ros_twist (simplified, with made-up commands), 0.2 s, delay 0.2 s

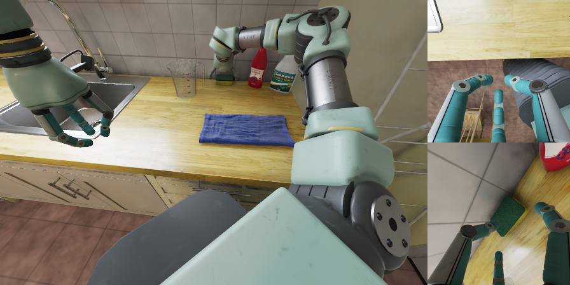R 684 -509 82, 56 -49 -67, -51 44 -74, 91, tips 0 -8 146, 66 38 147, -66 38 147. L 428 50 150, 0 0 -100, -21 -98 0, 24, tips 0 20 146, 17 -10 147, -17 -10 147. Camera 91 -46 373, 55 -37 -75, -56 -83 0

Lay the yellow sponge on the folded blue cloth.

right_twist: {linear: {x: 0.054, y: -0.055, z: -0.057}, angular: {x: 0.00, y: 0.00, z: -0.02}}
right_gripper: {position: 0.091}
right_thumb: {thumb_x: 0.000, thumb_y: 0.000, thumb_z: 0.000}
right_index: {index_x: 0.000, index_y: 0.000, index_z: 0.000}
right_middle: {middle_x: 0.000, middle_y: 0.000, middle_z: 0.000}
left_twist: {linear: {x: 0.000, y: 0.000, z: 0.000}, angular: {x: 0.00, y: 0.00, z: 0.00}}
left_gripper: {position: 0.024}
left_thumb: {thumb_x: 0.000, thumb_y: 0.000, thumb_z: 0.000}
left_index: {index_x: 0.000, index_y: 0.000, index_z: 0.000}
left_middle: {middle_x: 0.000, middle_y: 0.000, middle_z: 0.000}
